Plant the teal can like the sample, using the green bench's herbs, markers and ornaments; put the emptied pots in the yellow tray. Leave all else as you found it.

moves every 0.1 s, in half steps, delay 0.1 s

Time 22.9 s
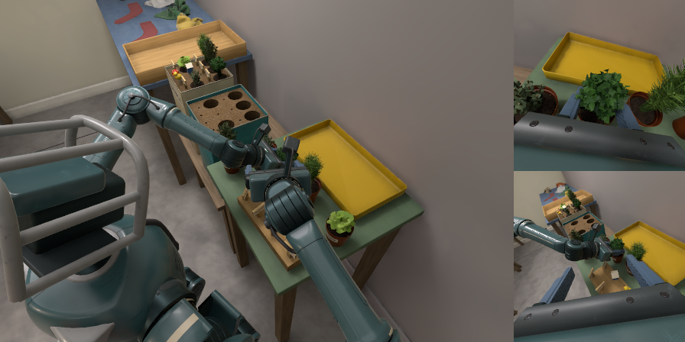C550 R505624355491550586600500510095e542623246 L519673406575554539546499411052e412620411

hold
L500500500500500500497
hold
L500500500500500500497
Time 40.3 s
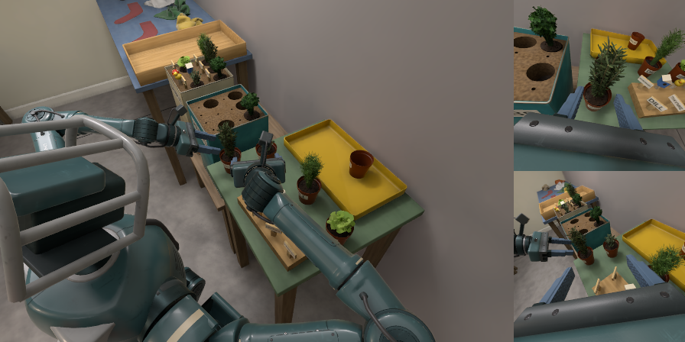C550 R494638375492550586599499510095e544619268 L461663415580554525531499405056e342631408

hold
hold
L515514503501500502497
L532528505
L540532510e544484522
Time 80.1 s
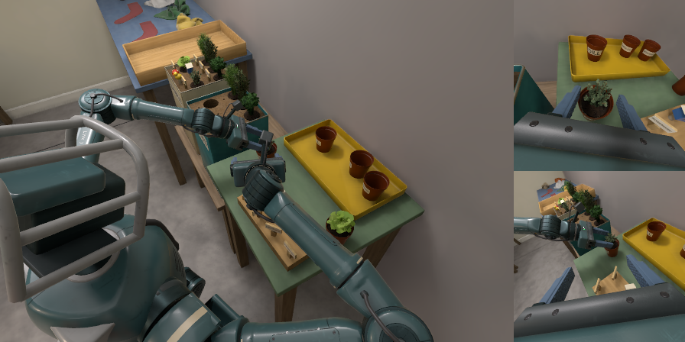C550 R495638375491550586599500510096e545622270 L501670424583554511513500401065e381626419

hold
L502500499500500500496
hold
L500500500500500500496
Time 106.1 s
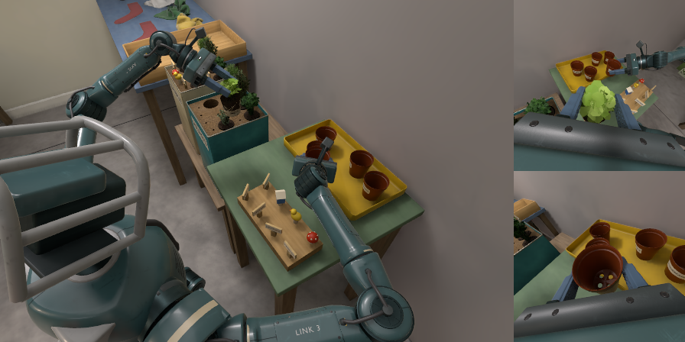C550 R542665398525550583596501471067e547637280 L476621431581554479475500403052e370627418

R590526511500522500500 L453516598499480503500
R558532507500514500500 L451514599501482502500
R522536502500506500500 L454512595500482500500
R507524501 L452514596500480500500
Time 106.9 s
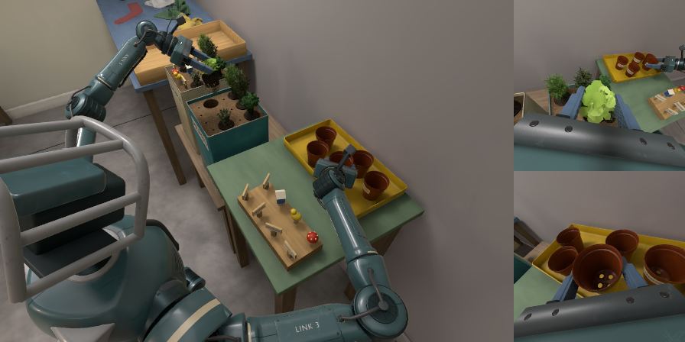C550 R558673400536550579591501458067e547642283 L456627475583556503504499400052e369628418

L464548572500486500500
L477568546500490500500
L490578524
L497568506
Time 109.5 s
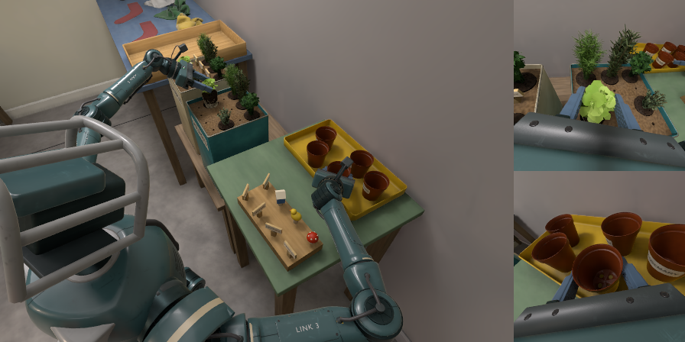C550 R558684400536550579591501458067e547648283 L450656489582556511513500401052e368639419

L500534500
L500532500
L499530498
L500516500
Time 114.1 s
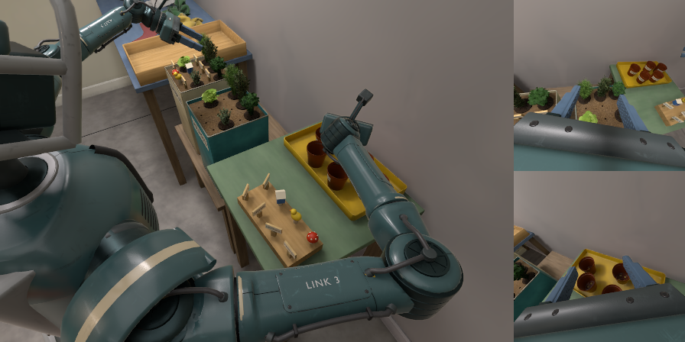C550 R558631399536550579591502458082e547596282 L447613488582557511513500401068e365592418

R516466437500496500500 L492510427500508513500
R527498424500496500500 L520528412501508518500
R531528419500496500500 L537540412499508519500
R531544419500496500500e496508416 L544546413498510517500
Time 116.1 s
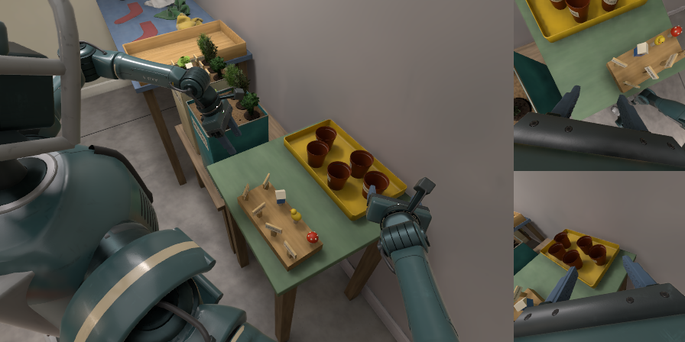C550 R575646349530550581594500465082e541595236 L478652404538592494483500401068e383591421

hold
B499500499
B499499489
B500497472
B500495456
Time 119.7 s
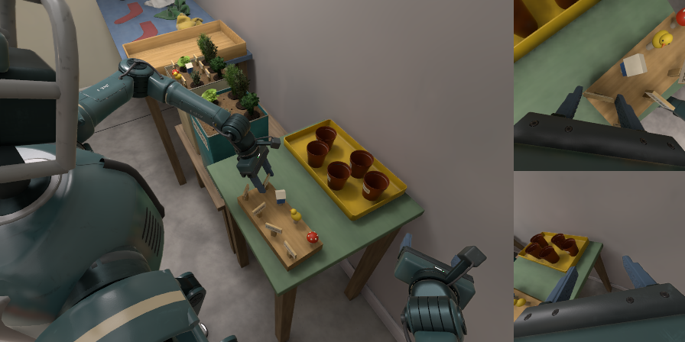C550 R584646315546550574585500447082e528595211 L500680387535593486462500407060e414605421

L500500500500500500482
hold
hold
hold
hold
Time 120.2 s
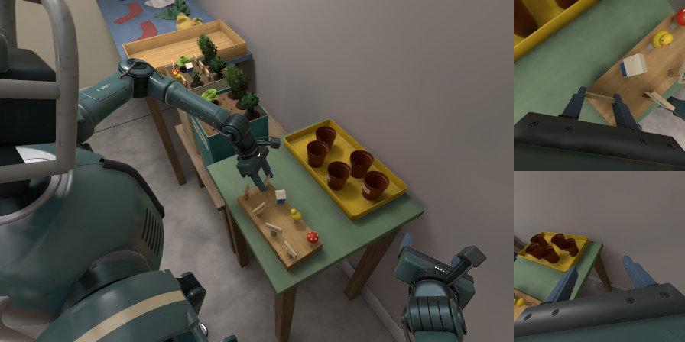C550 R584646315545550574585500447082e528595211 L500680387535593486462500407047e414605421

hold
L500500500500500500492
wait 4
L500474500e497480504
L500446500
L500420500
L499406503
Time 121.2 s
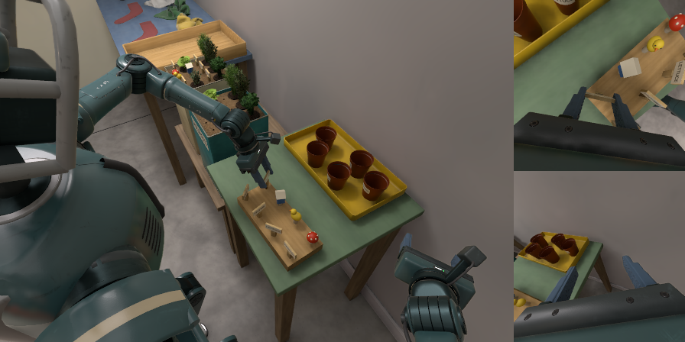C550 R584646315545550574585500447082e528595211 L500674387535593486462501407047e414601422

L496400514500496500500
L491412530500490500500
L479448562498484501500
L469480590498476501500e447486506
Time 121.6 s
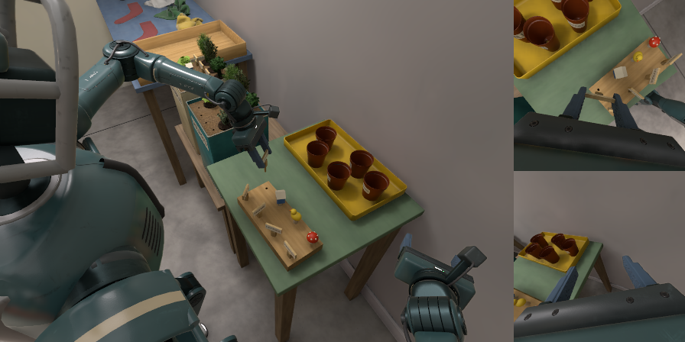C550 R584646315545550574585500447082e528595211 L499653391536593488466501406047e409592423

L463496604500472500500
L463498604502472499500
L462500602501472502500
L462500602501472502500
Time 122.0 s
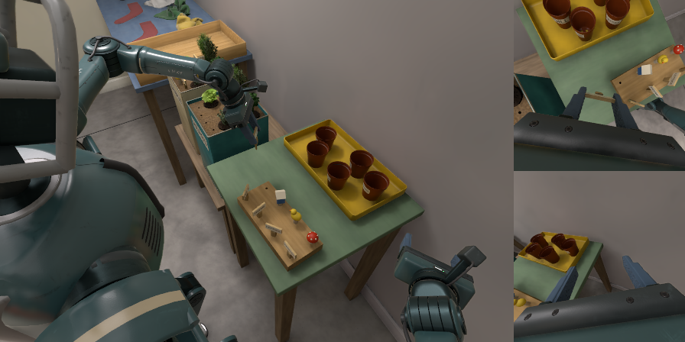C550 R584646315545550574585500447082e528595211 L492650412538592494485500401047e397591424

L464500601500472500500
L462498602500472500500
L462498602503472501500e480492497
L462498602503472501500
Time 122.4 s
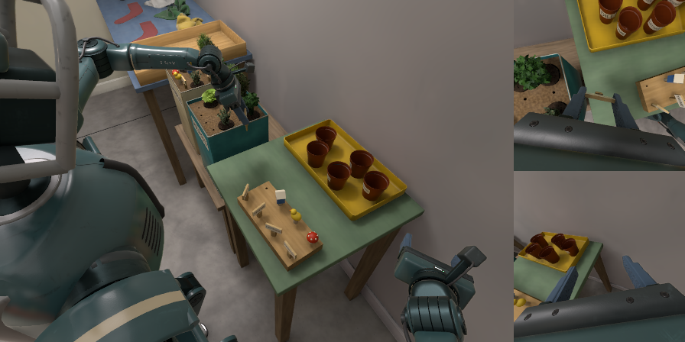C550 R584646315545550574585500447082e528595211 L484650435538593502506500400047e389592424

L462498602500472500500
L460500603500472500500
L462500602500472500500
L465502596502474499500
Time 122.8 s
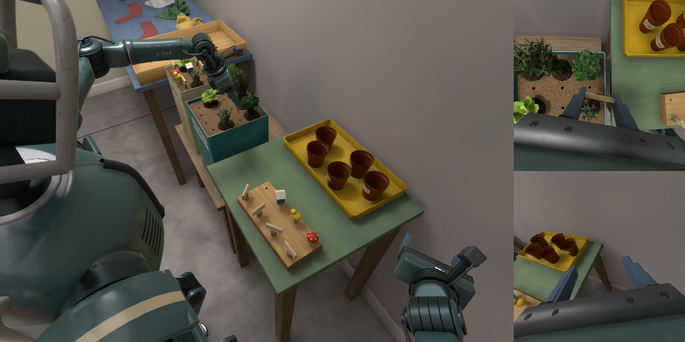C550 R584646315546550574585500447082e528595211 L476650458536593510528500404047e387591424

L471518581503478501500
L478536560501484502500
L488546532500490500500
L496542509
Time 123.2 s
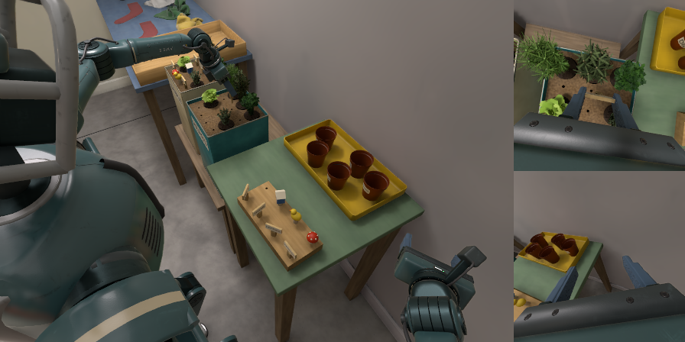C550 R584646315546550574585500447082e528595211 L470654476534593516543500410047e390594424

L500526500
hold
hold
hold
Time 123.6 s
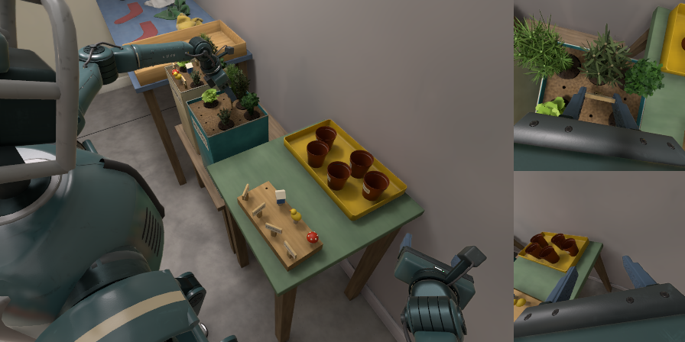C550 R584646315546550574585500447082e528595211 L470660478534593517545500411047e391596424

hold
L498502501
L496504502
L496508502501500502500
L498510501
L500512500
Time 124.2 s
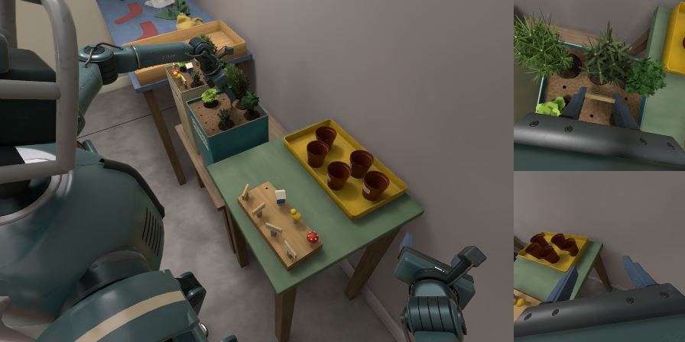C550 R584646315545550574585500447082e528595211 L469661478533593517545501411047e391596424

L500512500
L500512500
L500512500
L502514499
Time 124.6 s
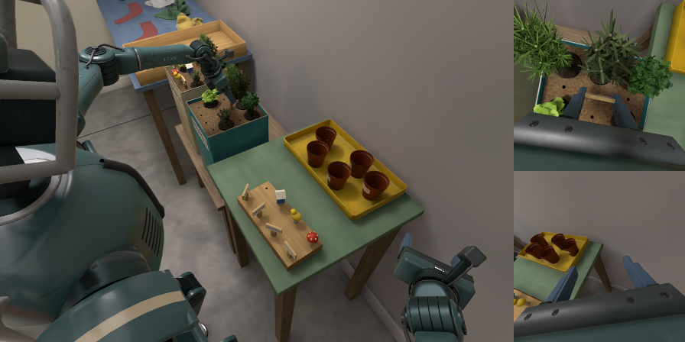C550 R584646315545550574585500447082e528595211 L469663478533593518545501411047e391597424

L502514499
L502514499
L502512499
hold
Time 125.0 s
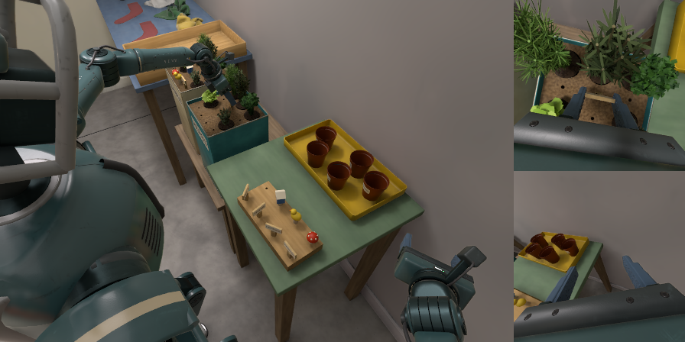C550 R584646315546550574585500447082e528595211 L469665478533593518545501411047e392598424

hold
hold
L502512499
L502520499
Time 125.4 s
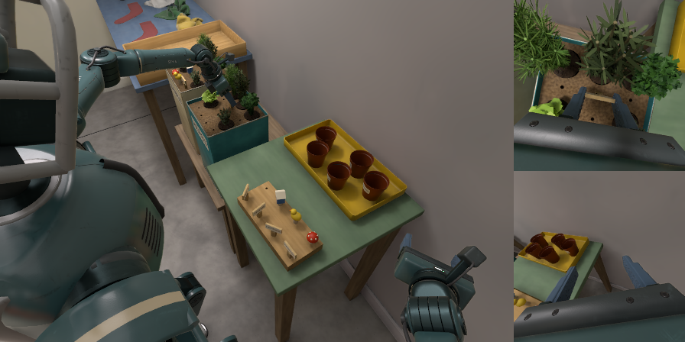C550 R584646315546550574585500447082e528595211 L469666478533593518545501411047e392598424

L502524499
L502522499
L502518499
hold
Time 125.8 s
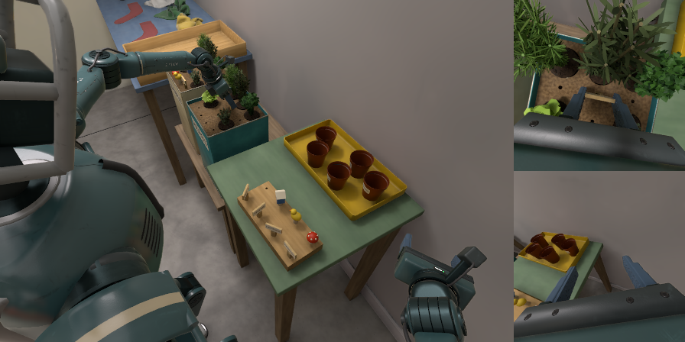C550 R584646314546550574585500447082e528595211 L469668478533593518545501411047e393599424

hold
L502510499500502500512
L502502499
L502500499
hold
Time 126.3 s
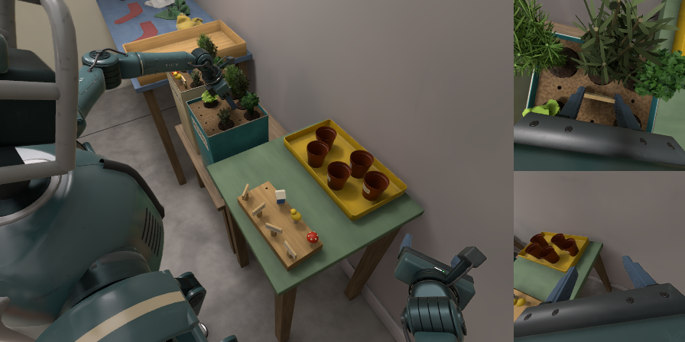C550 R584646315546550574585500447082e528595211 L469669478533593518544501410057e392600424

hold
hold
hold
hold
L500474500
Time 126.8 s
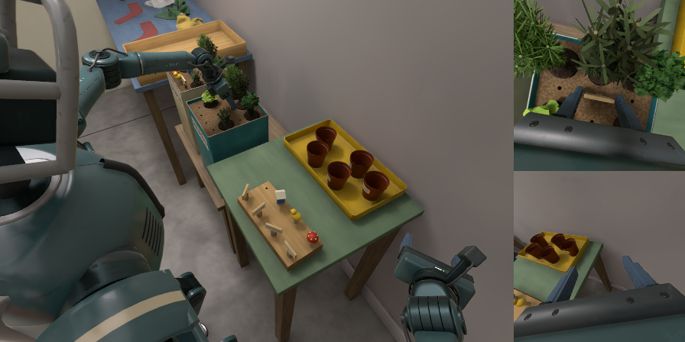C550 R584646315545550574585500447082e528595211 L469668478534593518544501410059e392599424

L500446500e492472502
L501420497
L503410489500502500500
L508432457499510498500
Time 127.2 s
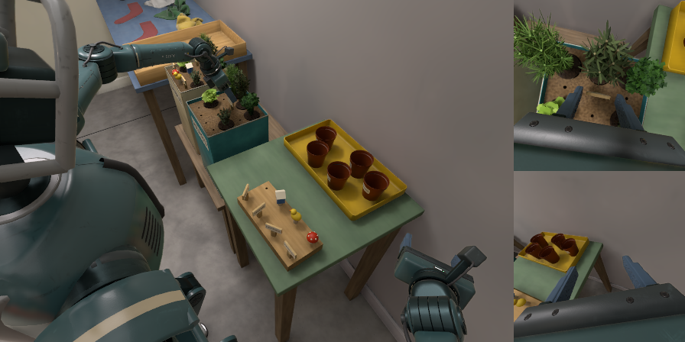C550 R584646315545550574585500447082e528594211 L469658478534592518544501410059e390594424

L515466422499516498500
L518496404499520498500
L519514396500522496500
L520524394498524496500
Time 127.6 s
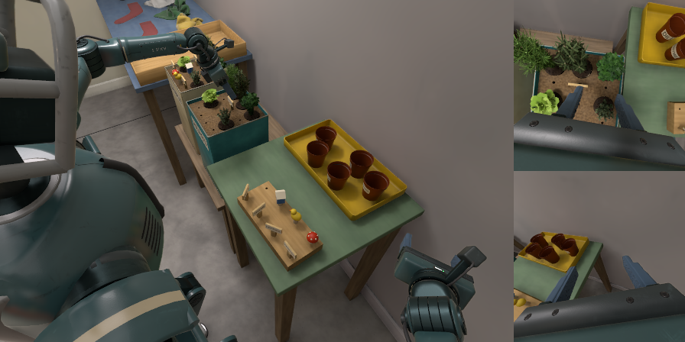C550 R584646315545550574585500447082e528594211 L472648463536592514534501406059e383591424

L520524394498524496500
L520524394500522496500e491500500
L519524392498522496500
L521522391498524496500
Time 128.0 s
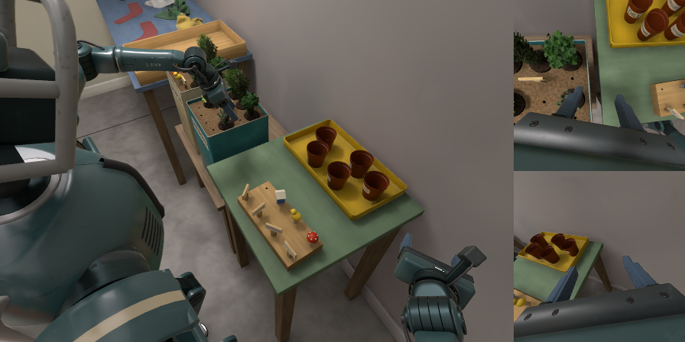C550 R584646315545550574585500447082e528594211 L475654439541591507517500402059e379592423

L520522394498524496500
L520522394500524496500
L519522392501522497500
L519522392499522498500
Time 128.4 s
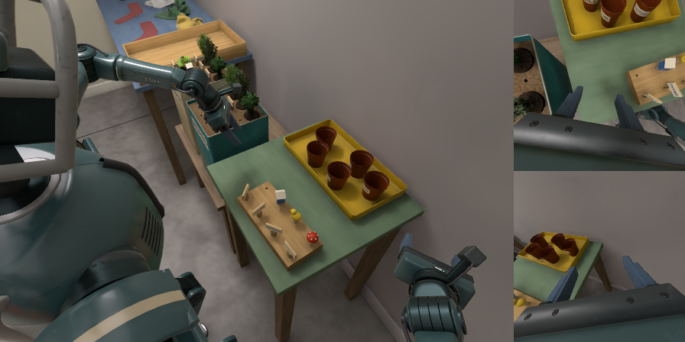C550 R584646315545550574585500447082e528594211 L479659415544590499499499400059e381594423

L518524395498522496500e541508505
L519522396500522496500
L517518402500522496500
L513516418499518498500
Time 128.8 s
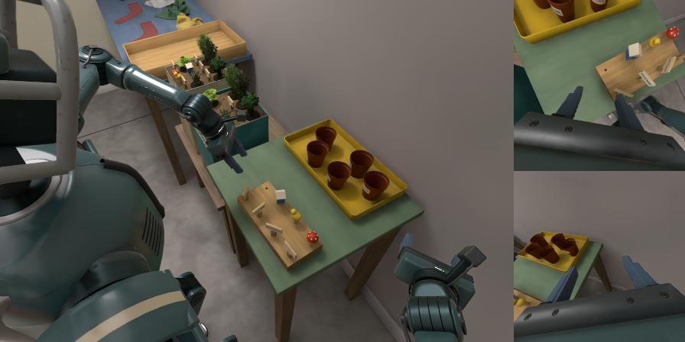C550 R584646315546550574585500447082e528595211 L483664391545589492483500402059e390597424

L509512441499512498500
L506506469499506498500
hold
L500500500
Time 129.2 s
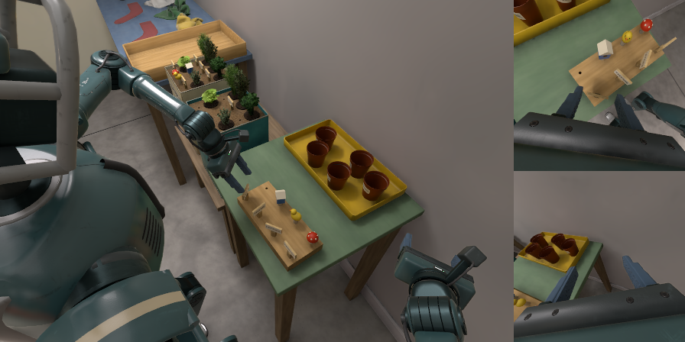C550 R584646315546550574585500447082e528595211 L485666378546588487473500404059e398600424

hold
hold
L500518500
L502534499500502500500
L502540499
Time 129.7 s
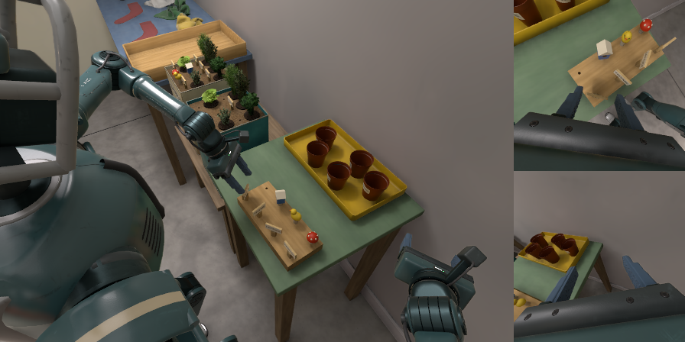C550 R584646315546550574585500447082e528595211 L485668378546588487473499404059e398601424

L502540499e510514497
L500540500e510514497
L499536503e509516495
L498522501
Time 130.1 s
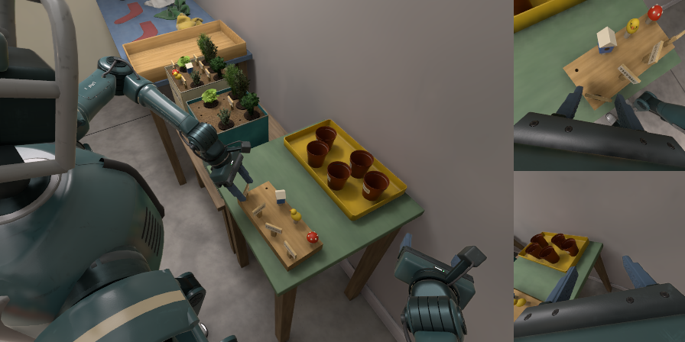C550 R584646315545550574585500447082e528595211 L485677378546588486472500404059e400604423

hold
hold
L500500500503500501482
hold
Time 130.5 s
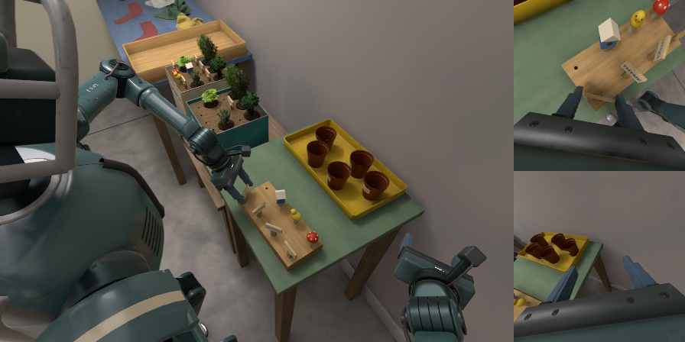C550 R584646315545550574585500447082e528595211 L485679378546588486472499404059e400606423

L502500499500500500500
hold
hold
L500500500500500500492
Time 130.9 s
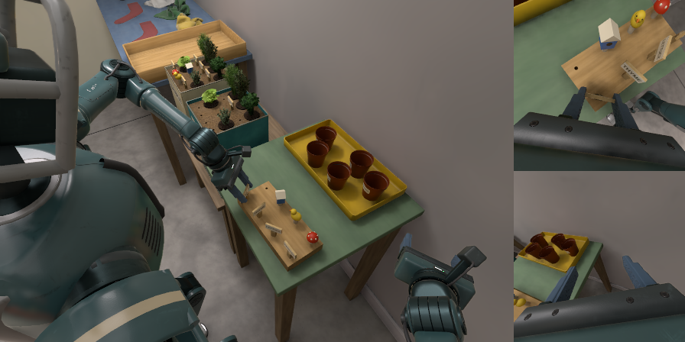C550 R584646315545550574585500447082e528595211 L485680378545588487472500404047e400606423

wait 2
L500474500
L500446500
L500422500
L500404500
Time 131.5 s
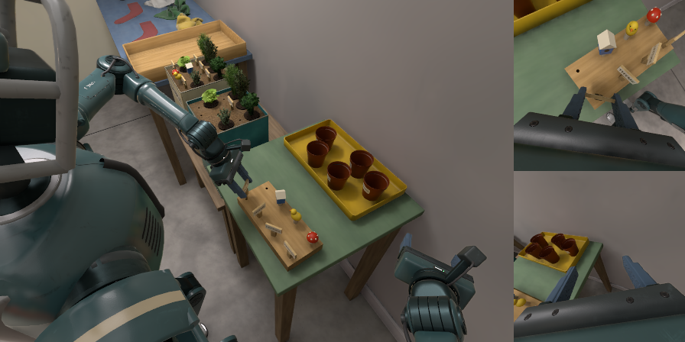C550 R584646315545550574585500447082e528595211 L485672378545588487472500404047e399603424

L500396500e489444506
L500396504
L495414528498494501500
L487434557500488500500
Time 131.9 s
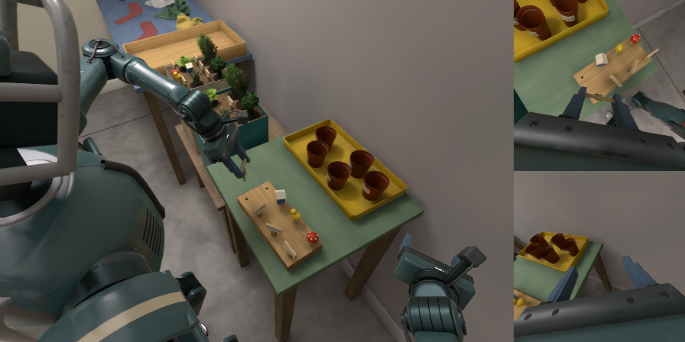C550 R584646315545550574585500447082e528595210 L485649379545588487473500404047e396592424

L482462585500484500500
L477484601500482500500
L476494606500480500500
L476496606500480500500e454498491
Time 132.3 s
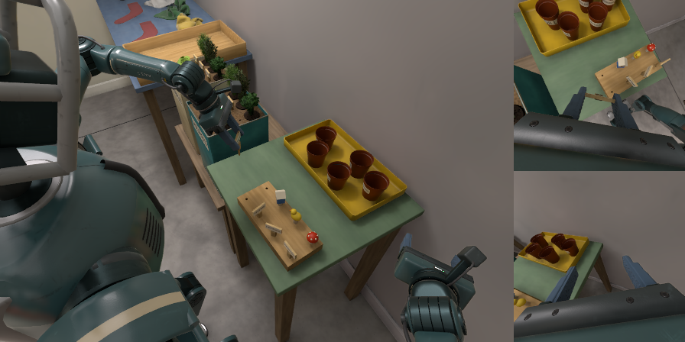C550 R584646315545550574585500447082e528595210 L481642398547588493485500401047e384590424

L476494606500480500500e463494490
L476494606502480499500
L476496606502482499500
L476494606501482502500
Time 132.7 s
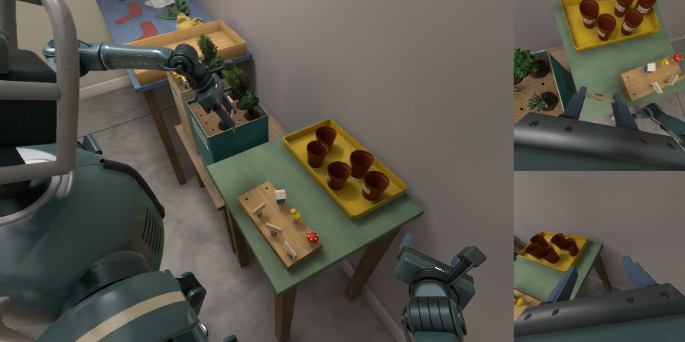C550 R584646315545550574585500447082e528595211 L476640422548588500500500400047e375589422

L476494606501480502500
L476494604500480500500
L475492605500480500500
L475492605503480501500
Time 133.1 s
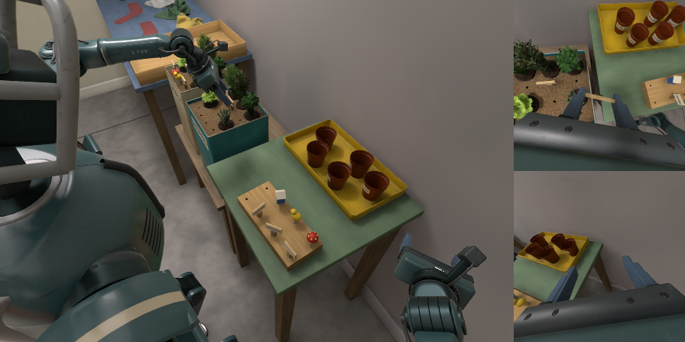C550 R584646315545550574585500447082e528595211 L471639445547588506515499401047e373590421

L476494606503480501500
L476494604500480500500e521492505
L475494605500480500500
L476492606502480499500
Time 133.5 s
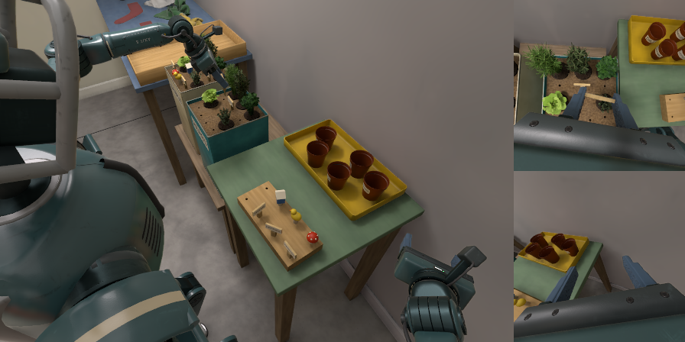C550 R584646315546550574585500447082e528595211 L466637469545588513529499404047e376590422

L475496605502480499500
L476500599501480502500
L482528576501484502500
L489560547
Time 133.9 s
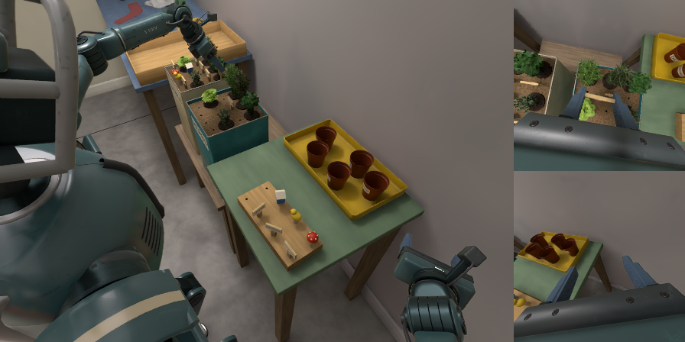C550 R584646315546550574585500447082e528595211 L461637491543588520543499410047e386590424

L494578523502496499500
L498582505
L500570500
L502554499
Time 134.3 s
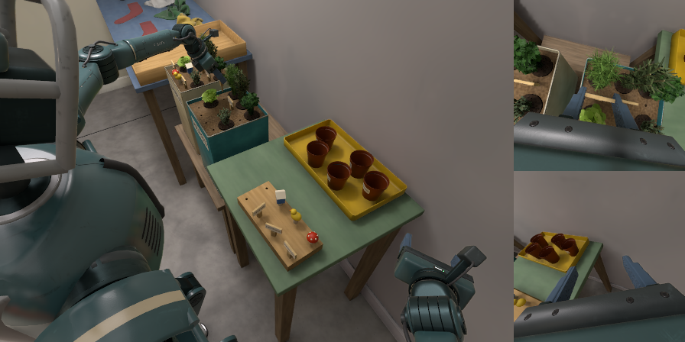C550 R584646315545550574585500447082e528595211 L460654496543588521546500411047e391596424

L502530499501500502500
L499510498
hold
hold
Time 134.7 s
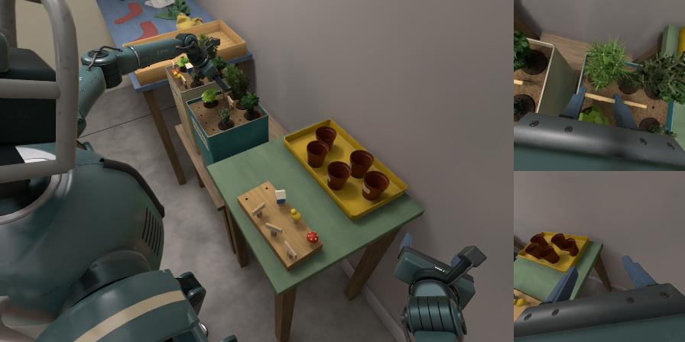C550 R584646315545550574585500447082e528595211 L460659495542588522546500411047e393599424

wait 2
L500502500
L498506501
L500510500
L500512500
L500512500
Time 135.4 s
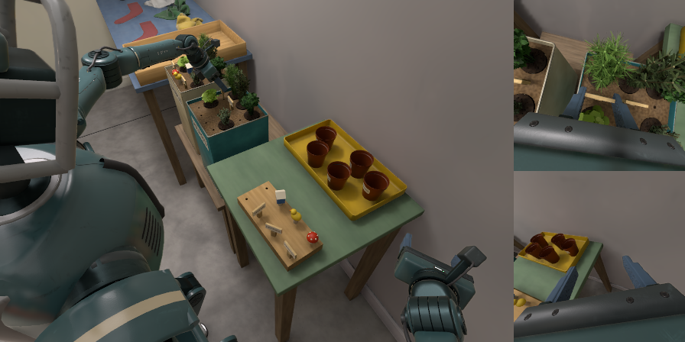C550 R584646315545550574585500447082e528595211 L460661495542588522546500411047e393600424

L500510500
L500512500
L500514500
L500514500
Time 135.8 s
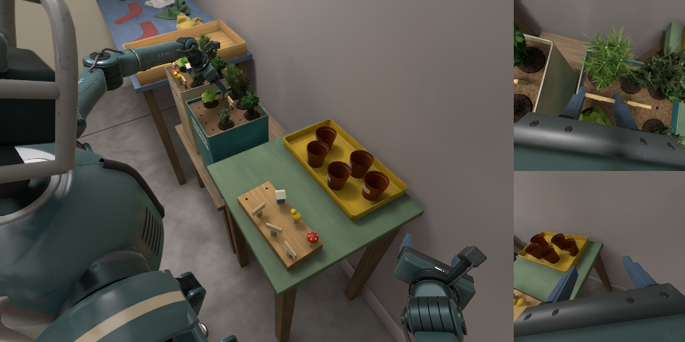C550 R584646315546550574585500447082e528595211 L460663496542588522546500411047e393601424

L500516500
L500514500
L500510500
hold
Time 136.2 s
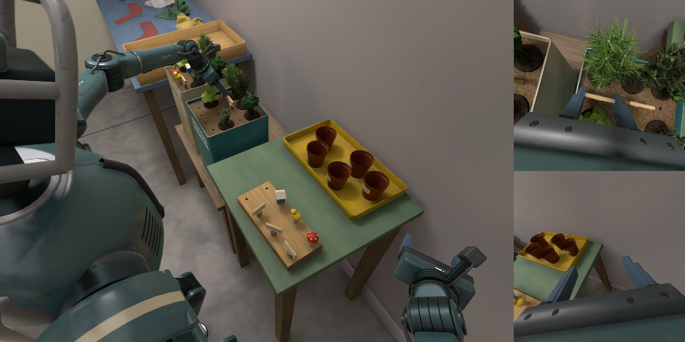C550 R584646315545550574585500447082e528595211 L460665496542588522546500411047e394602424

hold
L500512500
L500522500
L500526500
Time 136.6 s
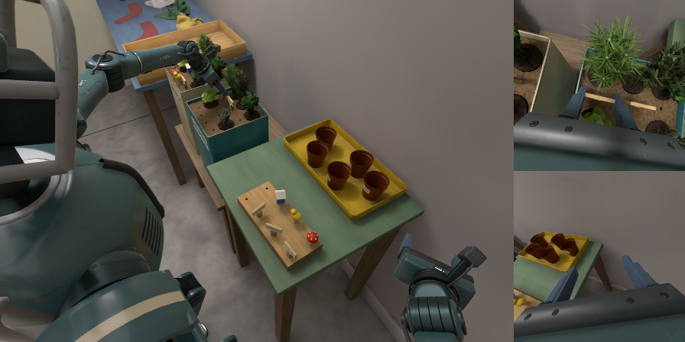C550 R584646315545550574585500447082e528595211 L460666496542588522546500411047e394602424

L500524500
L500518500
hold
hold
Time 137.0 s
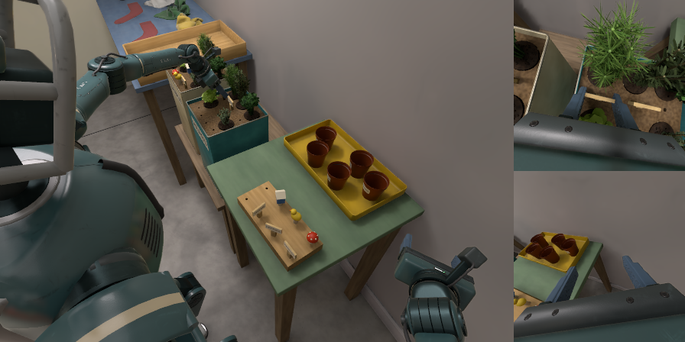C550 R584646314546550574585500447082e528594211 L460668496543588522546500411047e395603424

L500510500498500501512
L500504500
L503496501500500500500
L500492500
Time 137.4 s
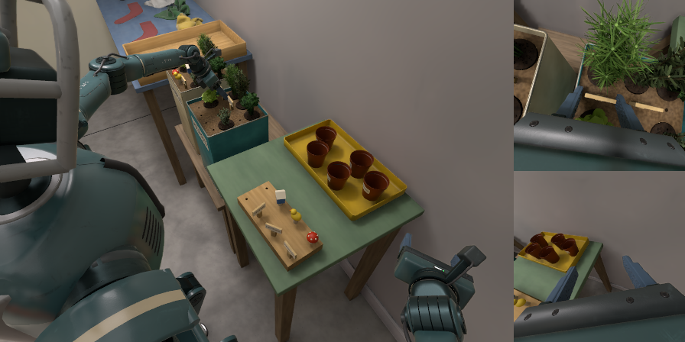C550 R584646315545550574585500447082e528595211 L460669496542588521546500411059e395604424

hold
hold
hold
hold
L500474500
